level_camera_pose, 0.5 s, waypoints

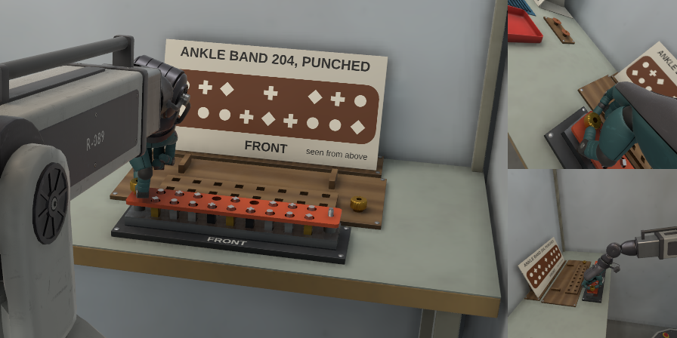R -155 555 1160, 0 100 -1, -18 1 98, 4, tips 17 30 104, 18 65 105, 7 33 70, -8 28 64, -17 31 57. Base. Camera 604, 1 41 91, 100 -3 0
R461639540500600499482501598004t500500500i500500500m500500500r500500500l500500500 B500500500

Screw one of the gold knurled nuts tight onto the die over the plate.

R461639539500600500571500570000t502510495i502489495r500500498l500500501
